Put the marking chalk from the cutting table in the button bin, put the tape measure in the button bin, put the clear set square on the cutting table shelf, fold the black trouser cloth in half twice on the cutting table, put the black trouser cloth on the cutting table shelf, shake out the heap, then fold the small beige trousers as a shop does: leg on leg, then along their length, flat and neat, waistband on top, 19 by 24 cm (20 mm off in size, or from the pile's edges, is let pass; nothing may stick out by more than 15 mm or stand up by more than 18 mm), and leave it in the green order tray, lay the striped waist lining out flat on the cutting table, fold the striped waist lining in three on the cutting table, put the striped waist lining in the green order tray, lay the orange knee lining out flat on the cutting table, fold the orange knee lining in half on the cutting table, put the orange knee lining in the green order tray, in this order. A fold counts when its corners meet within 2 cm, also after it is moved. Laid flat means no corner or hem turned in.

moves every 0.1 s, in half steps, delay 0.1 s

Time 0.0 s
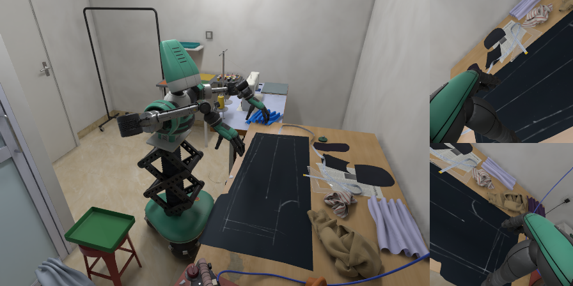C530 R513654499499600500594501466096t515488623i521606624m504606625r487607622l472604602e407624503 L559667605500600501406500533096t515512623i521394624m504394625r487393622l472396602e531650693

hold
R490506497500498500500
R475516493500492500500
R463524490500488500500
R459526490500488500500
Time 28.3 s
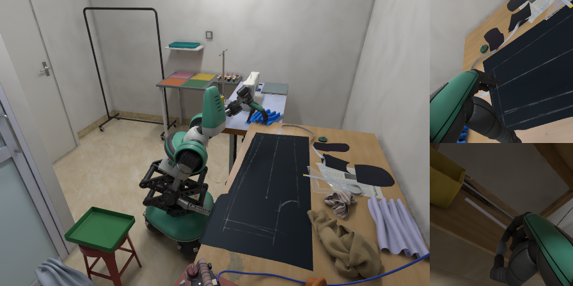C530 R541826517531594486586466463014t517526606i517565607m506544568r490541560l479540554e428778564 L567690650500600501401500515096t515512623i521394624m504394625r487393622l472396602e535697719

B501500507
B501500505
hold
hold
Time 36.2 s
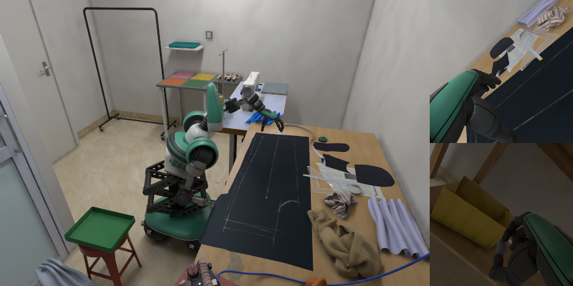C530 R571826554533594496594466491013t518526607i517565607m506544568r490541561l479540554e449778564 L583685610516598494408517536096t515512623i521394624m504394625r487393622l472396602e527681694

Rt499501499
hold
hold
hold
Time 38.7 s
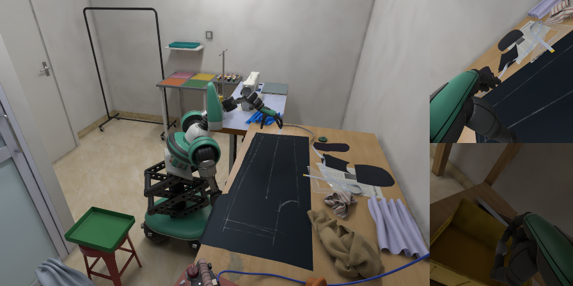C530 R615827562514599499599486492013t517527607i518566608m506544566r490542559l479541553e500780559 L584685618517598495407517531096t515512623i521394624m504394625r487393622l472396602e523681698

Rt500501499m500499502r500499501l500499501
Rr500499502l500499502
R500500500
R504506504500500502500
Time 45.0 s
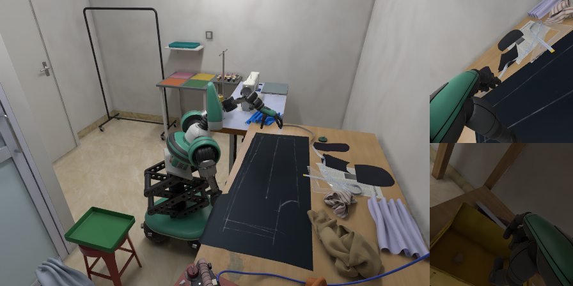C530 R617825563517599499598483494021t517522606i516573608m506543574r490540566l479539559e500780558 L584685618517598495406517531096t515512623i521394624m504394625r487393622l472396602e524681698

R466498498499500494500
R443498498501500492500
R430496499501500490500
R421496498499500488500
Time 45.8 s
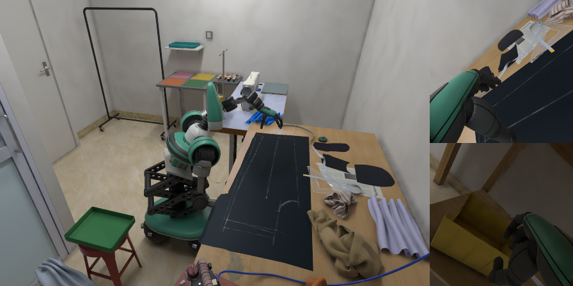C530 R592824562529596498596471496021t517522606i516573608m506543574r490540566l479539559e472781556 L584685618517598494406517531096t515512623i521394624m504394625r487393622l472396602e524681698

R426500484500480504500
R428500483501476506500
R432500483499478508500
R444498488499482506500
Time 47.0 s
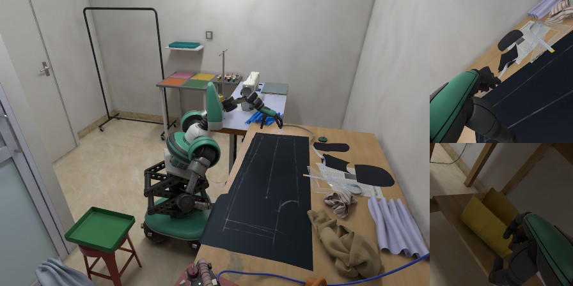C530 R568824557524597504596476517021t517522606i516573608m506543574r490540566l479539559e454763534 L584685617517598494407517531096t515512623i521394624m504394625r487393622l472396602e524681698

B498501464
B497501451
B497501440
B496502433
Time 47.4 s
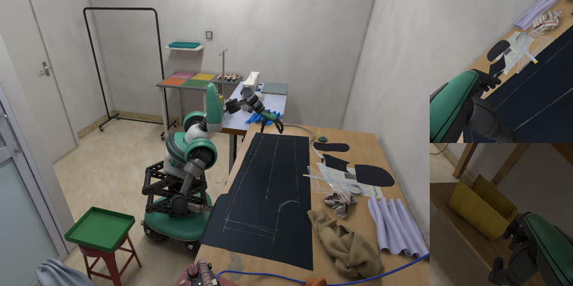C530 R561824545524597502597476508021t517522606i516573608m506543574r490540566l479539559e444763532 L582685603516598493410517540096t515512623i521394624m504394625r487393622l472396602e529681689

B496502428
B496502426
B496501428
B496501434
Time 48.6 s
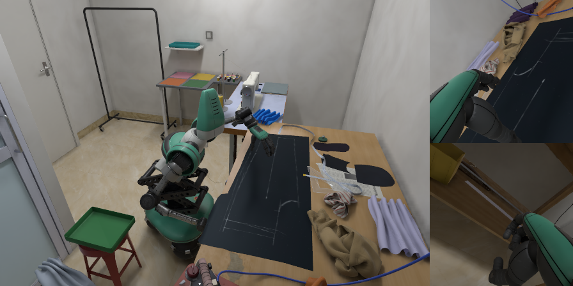C530 R514824502523597492592476468021t517522606i516573608m506543574r490540566l479539559e403763537 L557685546512598487434517573096t515512623i521394624m504394625r487393622l472396602e544681646

hold
Re505514524
Re511530547
R498500500e516536559
R498500498e521538562
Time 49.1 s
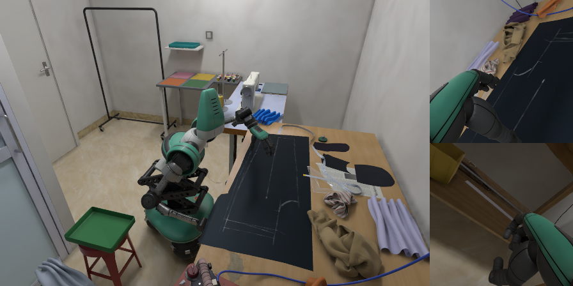C530 R515824502523597492592476468021t517522606i516573608m506543574r490540566l479539559e404766541 L557685546512598487434518573096t515512623i521394624m504394625r487393622l472396602e544681646

Re527536564
Re533534565
R494498499500498502500e526524552
R484498498498492502500e501502512
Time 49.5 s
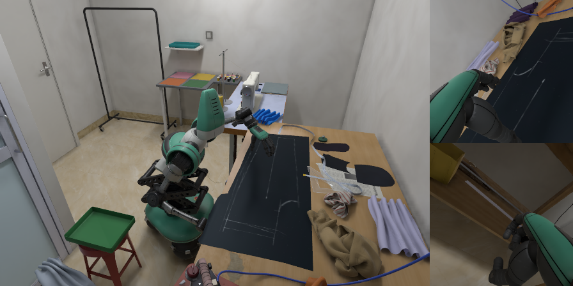C530 R515824502523597492592475469021t517522606i516573608m506543574r490540566l479539559e409773555 L557685546512598487434517573096t515512623i521394624m504394625r487393622l472396602e544681646

R474494497498484504500
R459490496501474506500
R451488495501468508500
R447488496501466508500
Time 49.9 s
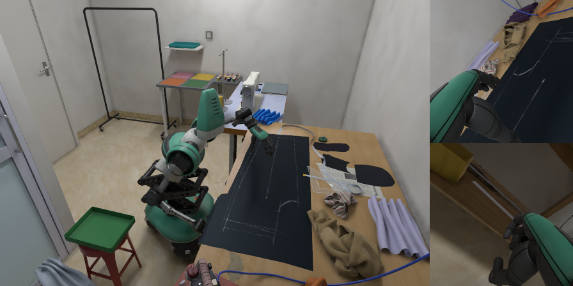C530 R509823501521598494595478479021t517522606i516573608m506543574r490540566l479539559e405770551 L557685546512598487434517573096t515512623i521394624m504394625r487393622l472396602e544681646

R447488496501466508500
R447488496501466508500
R449488495501466508500
R449488495501466508500
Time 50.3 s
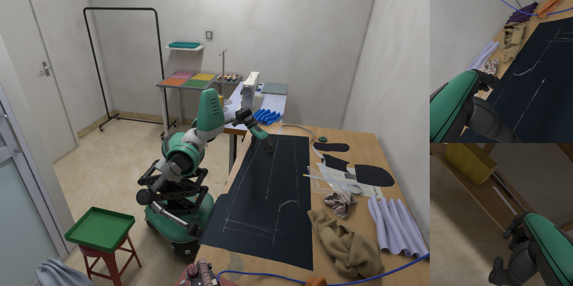C530 R497821500516599499599484504021t517522606i516573608m506543574r490540566l479539559e397758540 L557685546512598487434517573096t515512623i521394624m504394625r487393622l472396602e544681646

R447486496501468508500
R445478496501468508500
R445464498499472508500
R446448502499476508500
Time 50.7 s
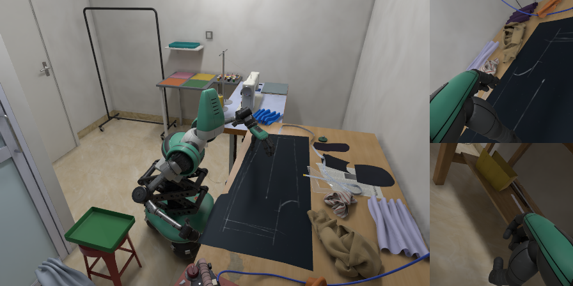C530 R487818500511599502596488525021t517522606i516573608m506543574r490540566l479539559e393751536 L557685546512598487434517573096t515512623i521394624m504394625r487393622l472396602e544681646

R444436506497480508500
R442430506497480508500
R442430504497480508500
R442430504499480508500
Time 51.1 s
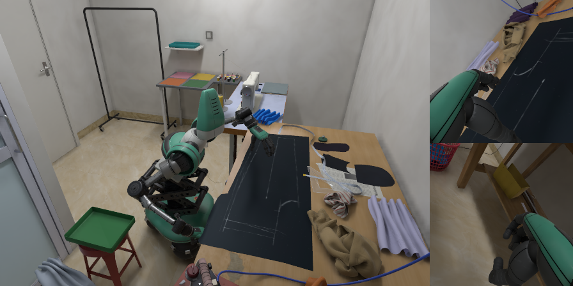C530 R475806500506600502591494541021t517522606i516573608m506543574r490540566l479539559e387743538 L557685546512598487434517573096t515512623i521394624m504394625r487393622l472396602e544681646

R446428504499484506500
R460424498498490504500
R473418493498498504500
R483414488
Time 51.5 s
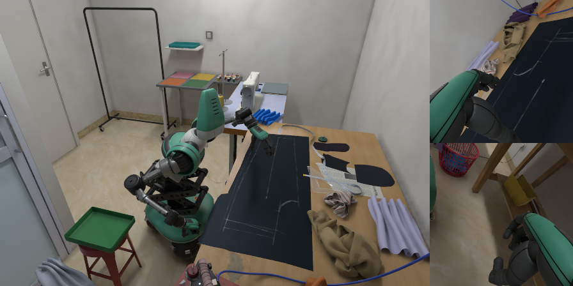C530 R463789501501600500585499553021t517522606i516573608m506543574r490540566l479539559e383737542 L557685546512598487434517573096t515512623i521394624m504394625r487393622l472396602e544681646

R487412487502506502500e495480492 Le500500498
R488410485e495480490
R490410485500506502500e500484484
R490410485500508502500e504484479
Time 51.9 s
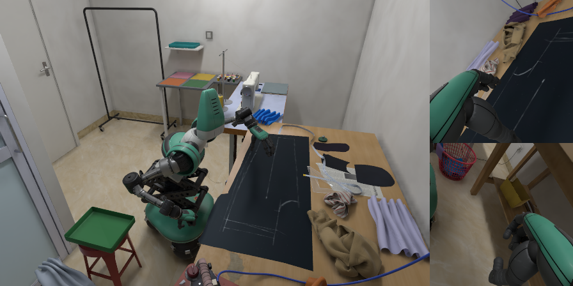C530 R459770498500600500586500552021t517522606i516573608m506543574r490540566l479539559e382732541 L557685546512598487434517573096t515512623i521394624m504394625r487393622l472396602e544681646

R493418487502508500500e502484482
R493434489502506500500e502486484
R495456492500504500500e503490488
R498480496
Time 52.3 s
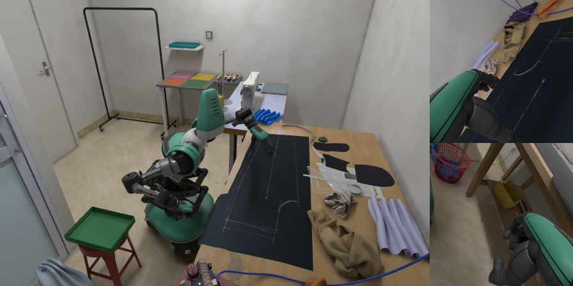C530 R457753495500600500588500548021t517522606i516573608m506543574r490540566l479539559e383729537 L557685546512598487434517573096t515512623i521394624m504394625r487393622l472396602e544681646

R500494498
hold
hold
R500496500 L498494500
R500486500e505514493 L496482502500500498500e499500492
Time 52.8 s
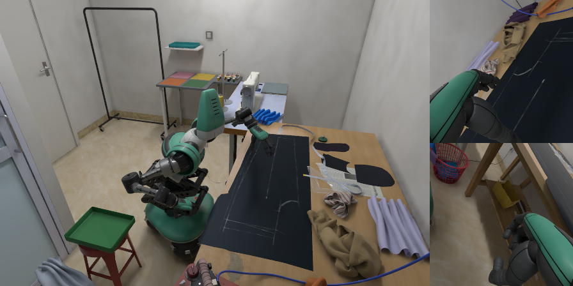C530 R457751495500600500588500547021t517522606i516573608m506543574r490540566l479539559e383729536 L557685546512598487434517573096t515512623i521394624m504394625r487393622l472396602e544681646

R498470500500500498500e509520489 L494464503e497496488
R496456500e509506487 L492450501500500498500e488482485
R496448500500502498500e510496485 L494446501e484476484
R500448500e510488485 L498446502e483472488
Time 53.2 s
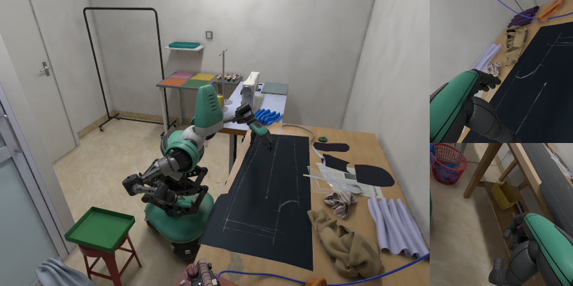C530 R457745495501600500588499547021t517522606i516573608m506543574r490540566l479539559e384731534 L556678547513598487434518573096t515512623i521394624m504394625r487393622l472396602e543679644

R500452500e507478487 L500454502500500500500e483470492
R500456500e503470490 L500458500e483466496
R498462500e501470494 L500464500e484468498
R500460500e503470494 L500462500e483468496
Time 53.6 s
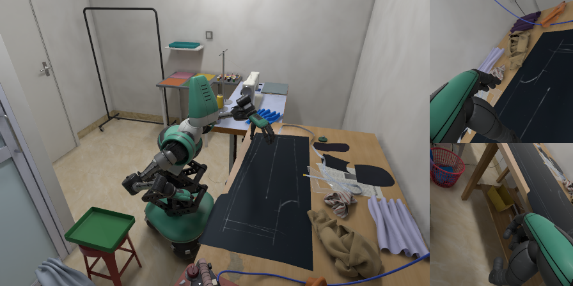C530 R457734495502600500588499547021t517522606i516573608m506543574r490540566l479539559e386727531 L556667547513598487434519573096t515512623i521394624m504394625r487393622l472396602e539672642

R502458500e503468494 L502460500e481466496
R500460502e504468496 L502462500e481468496
R500460500e504468496 L502462500e481468494
R500460500e505468493 L502464498e481470492
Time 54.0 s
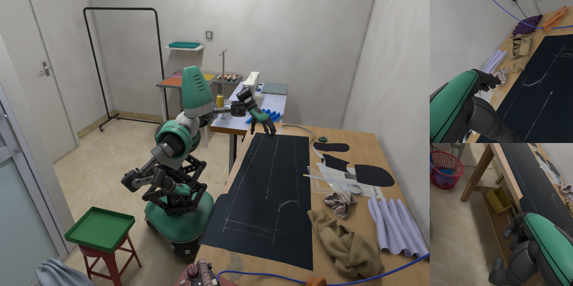C530 R457726495501600500588499547021t517522606i516573608m506543574r490540566l479539559e386720530 L556660547513598487434519573096t515512623i521394624m504394625r487393622l472396602e535665641

R500464500500500502500e508472495 L504470498e481478490
R500476500e508474501 L506480499500500502500e483484492
R502488500e508486503 L506494499e487496491
Re506500501 Le493508493
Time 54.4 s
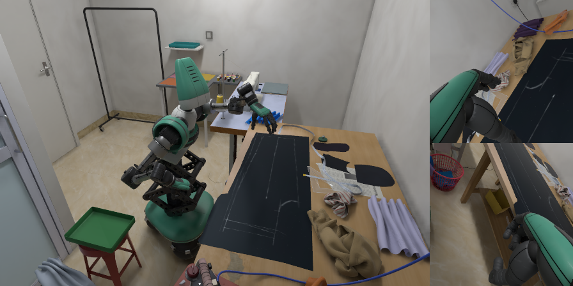C530 R457718495500600500588500547021t517522606i516573608m506543574r490540566l479539559e388714529 L557652546512598487434518573096t515512623i521394624m504394625r487393622l472396602e531660639

hold
R502498500500500500500
L498494500500500500500
hold
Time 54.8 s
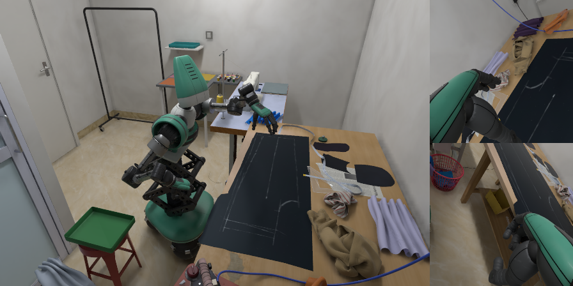C530 R457718495500600500588500547021t517522606i516573608m506543574r490540566l479539559e388714530 L558653546512598487434518573096t515512623i521394624m504394625r487393622l472396602e530661638

Rt500499502i500501503m500500502
Rt501493511i500510512m499502516
Rt502481517i501522516m498514536
Rt498471515i505528512m499545547
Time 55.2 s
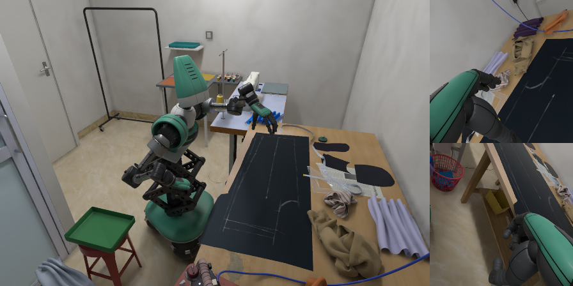C530 R457718495500600500588500547024t517520610i516576613m506543578r490540566l479539559e388714530 L557653546512598487434518573096t515512623i521394624m504394625r487393622l472396602e530661638

Rt500474506i505519505m501559534
Rt498484500i506508501m502543515
Rt499493499i504504499m502525501
hold
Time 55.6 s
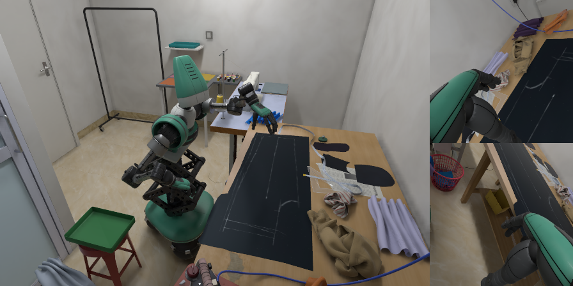C530 R457718495500600500588500547090t517492624i521603625m505591626r490540566l479539559e388714530 L557653546512598487434518573096t515512623i521394624m504394625r487393622l472396602e530661638

Ri501503499
R502496498500502500500t500504501i500497500m500495500 L501498506500498500500
R512486495502508498500t500509501i500491500m500488500e495488492 L506492517500496498500e508490521
R523474492502514496500t500514501i500489500m500488500e499486486 L514484535498494498500e516486537
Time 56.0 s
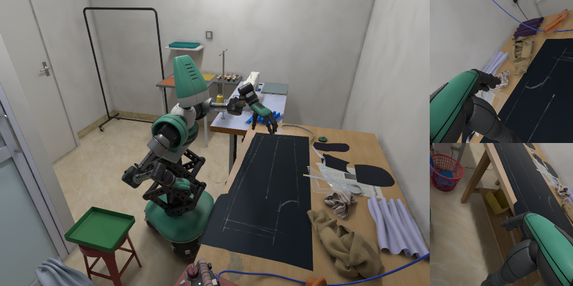C530 R457718495500600500588500547096t515489623i524604625m507605625r490540566l479539559e388714530 L557653547512598487433518573096t515512623i521394624m504394625r487393622l472396602e530661638

R535462488501522492500t499514500i500492499m500488500e508490481 L522476554496492496500e519490546
R543454485503528490500t499512500i500492499m500488500 L527474568496490496500
R546450483503530488500t500513500i500488500m500488500 L528470571496488496500
R548450483503530488500t500514500i500487500m500488500 L527470570496488496500e516488557
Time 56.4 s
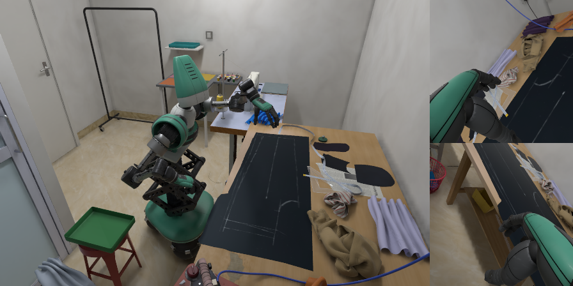C530 R464711492505600501594495533070t515505624i523591625m506589625r490540566l479539559e390711525 L562649557515598485430521568096t515512623i521394624m504394625r487393622l472396602e534659648

R548450483503530488500t500506500i500488500m500495500 L525470570496490496500e513482565
R551456491503528490500t500503500i500495500m500495500 L525474568498490496500e510488555
R563468505501524490500t500502500i500496500m500497500 L522482556498490496500
R573482520499520490500t500503500 L523492546500492496500
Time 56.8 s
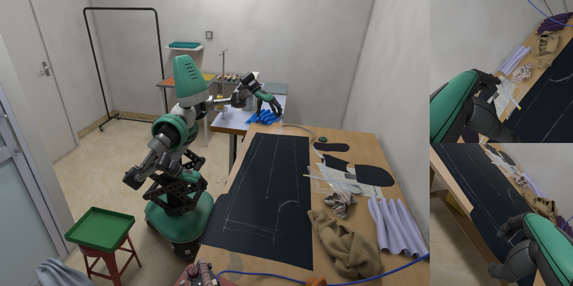C530 R474702489513599502598487514047t515516624i523577625m506579625r490540566l479539559e394709520 L567643570519597483426525562096t515512623i521394624m504394625r487393622l472396602e537657660

R579482526497518490500t500504500i500497500m500498500 L523492542500494496500
R579484528499518490500t500499500i501500500 L519492542498494498500
R577484528499518490500t500501500i500501500 L519492542498494498500
R577484528499518488500i500501500 L521492542500494498500
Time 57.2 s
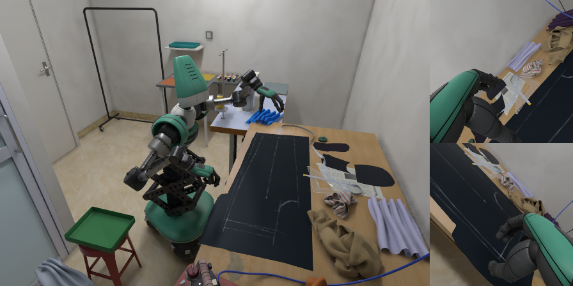C530 R490697492518598499598482499041t515518624i523574625m506575625r490540566l479539559e397706514 L572641580522596484423528557096t515512623i521394624m504394625r487393622l472396602e538659666

R579484528497518488500t500501500e519460468 L521494542500494498500
R579484528499518490500 L521494542498494498500
R579484528499518490500 L519494544498494496500
R579484528499520490500 L519494542500494496500
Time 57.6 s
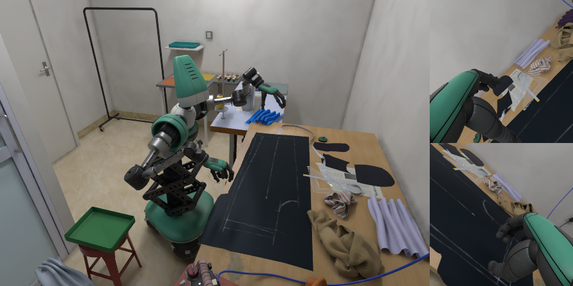C530 R507694497525597495596475486042t515518624i524575625m506575625r490540566l479539559e402697507 L576640589525596483421530554096t515512623i521394624m504394625r487393622l472396602e538660673

R579484528497520490500 L521492542500494498500
R579486528497518490500 L521492542498494498500
R579486528499518490500 L521494542498494498500
R573486526499516490500 L518494540500494498500
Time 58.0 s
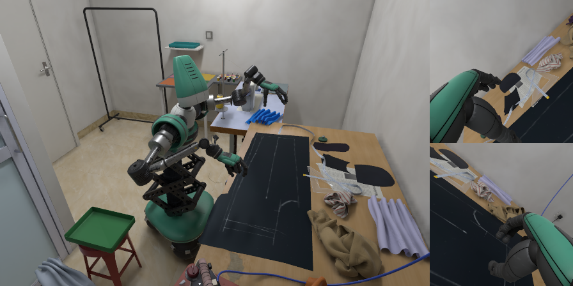C530 R526690503530595489590468471042t515518624i524575625m506575625r490540566l479539559e411682498 L581638599528595483419532549096t515512623i521394624m504394625r487393622l472396602e538661678

R559488522499514492500 L514496533500494498500
R542492516499510494500 L508496521
R521496506 L503496510
hold
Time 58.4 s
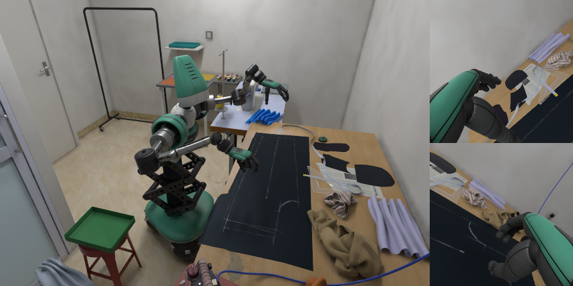C530 R539688508534593485585463462042t515518624i524575625m506575625r490540566l479539559e422664495 L585638606529594484418534546096t515512623i521394624m504394625r487393622l472396602e538662683

hold
hold
L500500500
hold
B502500502
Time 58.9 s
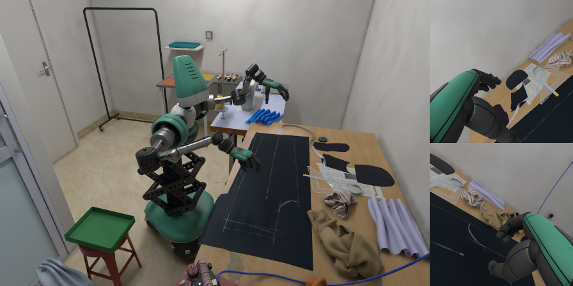C530 R540688508534593485585462462042t515518624i524575625m506575625r490540566l479539559e422663495 L585637606529594484418534546096t515512623i521394624m504394625r487393622l472396602e538662683

B507499508
B514497515
B521496522
B526495528
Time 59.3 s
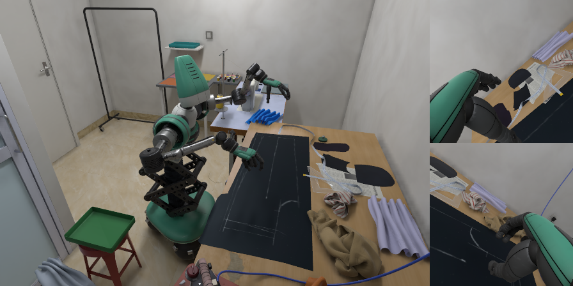C530 R547687509535593486586462465042t515518624i524575625m506575625r490540566l479539559e428663494 L588637609530594485417534543096t515512623i521394624m504394625r487393622l472396602e539662684

B531495534
B534495537
B536494539
B536494540
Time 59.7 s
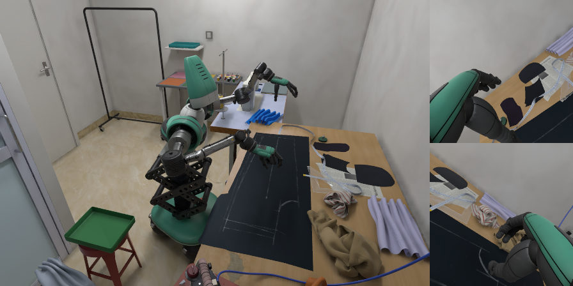C530 R571688516536593490589462474042t515518624i524575625m506575625r490540566l479539559e452663489 L602637619531594488412534535096t515512623i521394624m504394625r487393622l472396602e545662688

B536494540
B534495538
B531495534
B527495529
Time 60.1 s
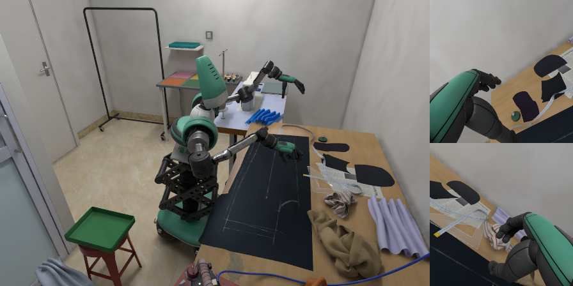C530 R597688527537593494591463484042t515518624i524575625m506575625r490540566l479539559e482663486 L616638633532594491409534524096t515512623i521394624m504394625r487393622l472396602e551662695

B521496523
B515497517
B508499510
hold
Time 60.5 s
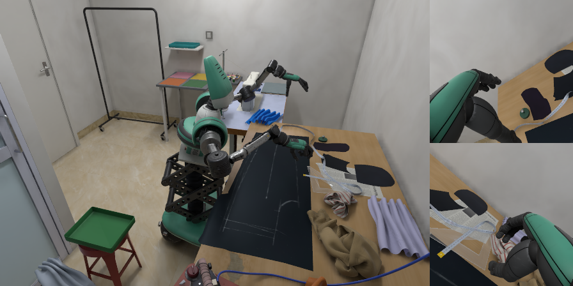C530 R610688534537593496592463490042t515518624i524575625m506575625r490540566l479539559e501663486 L623638641533594493408533519096t515512623i521394624m504394625r487393622l472396602e554662699

hold
hold
hold
hold
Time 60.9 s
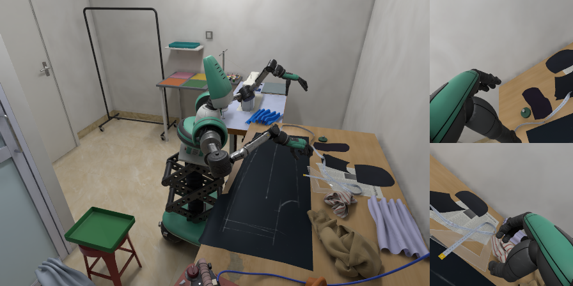C530 R610688534537593496592462490042t515518624i524575625m506575625r490540566l479539559e502663486 L622637641533594494408534518096t515512623i521394624m504394625r487393622l472396602e554662700

hold
hold
hold
hold
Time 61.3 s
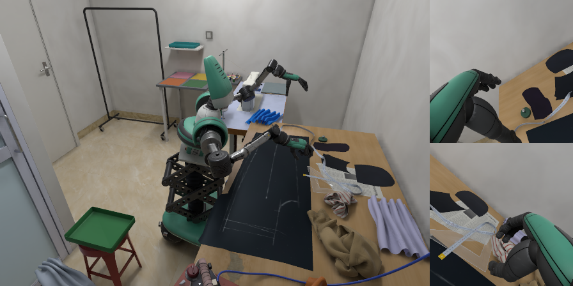C530 R610688534537593496592462490042t515518624i524575625m506575625r490540566l479539559e502663486 L622638641533594494408534518096t515512623i521394624m504394625r487393622l472396602e554662700

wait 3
Re502506498
hold
Re502508498
hold
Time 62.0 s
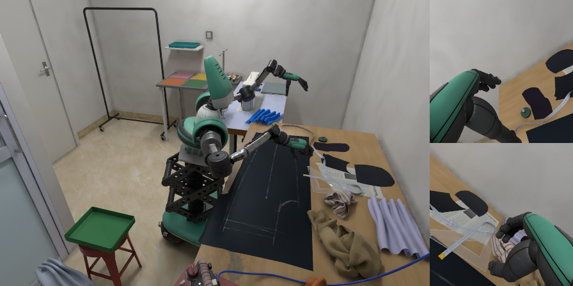C530 R610688534537593496592463490042t515518624i524575625m506575625r490540566l479539559e502664486 L622638641533594494408534518096t515512623i521394624m504394625r487393622l472396602e555662700

Re502504498
Re502502498
Re502512500 Le498500500
hold
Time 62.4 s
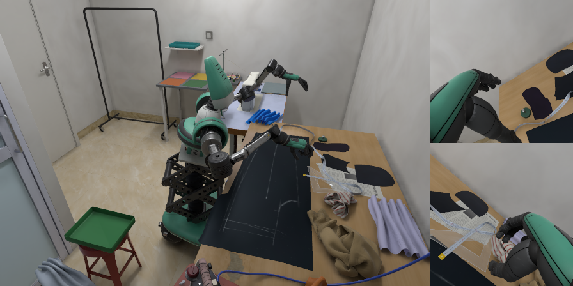C530 R610688534537593496592462490042t515518624i524575625m506575625r490540566l479539559e503665486 L622637641533594494408534518096t515512623i521394624m504394625r487393622l472396602e555662700

hold
hold
hold
hold
hold
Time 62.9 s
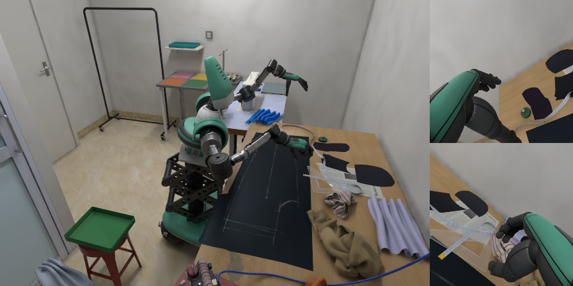C530 R610688534537593496592462490042t515518624i524575625m506575625r490540566l479539559e503666486 L622637641533594494408534518096t515512623i521394624m504394625r487393622l472396602e555662700

hold
R500498496
R499498490500502500500
R500498484500504500500
R500498480502506500500
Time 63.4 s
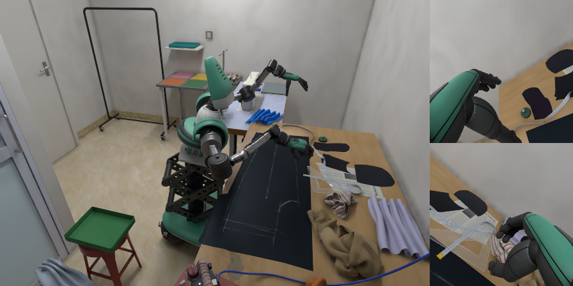C530 R610688533537593496592462489042t515518624i524575625m506575625r490540566l479539559e502667486 L622638641533594494408534518096t515512623i521394624m504394625r487393622l472396602e555662700

R499498474502508500500
R499498468502510500500
R500500464502510500500
R500502462504510500500
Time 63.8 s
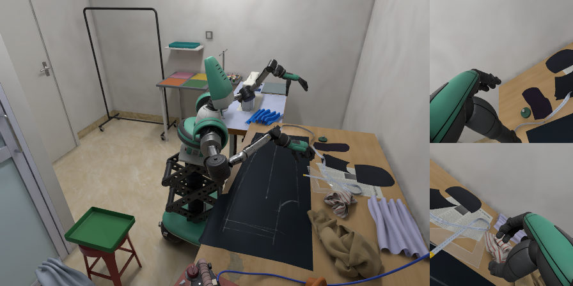C530 R610687527537593495591463483042t515518624i524575625m506575625r490540566l479539559e501668485 L622638641533594494408534518096t515512623i521394624m504394625r487393622l472396602e555662700

R498502460504510502500
R498504460506512501500e488516499
R500506462506512501500e490518501
R500510464508512501500e490518501
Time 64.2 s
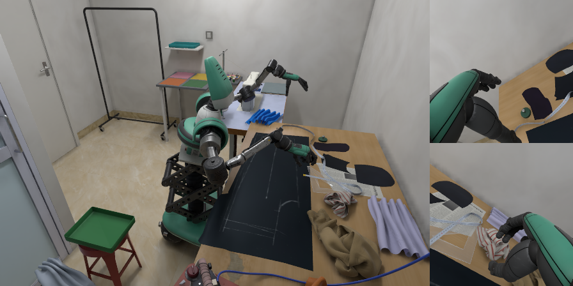C530 R610688518536593496590464474042t515518624i524575625m506575625r490540566l479539559e498671485 L622638641533594494408534518096t515512623i521394624m504394625r487393622l472396602e555662700

R503510470510510501500e500540502 Le498500500
R503512476510508501500e507546505
R508516485512506503500e515548506
R514522497512504503500e519552508
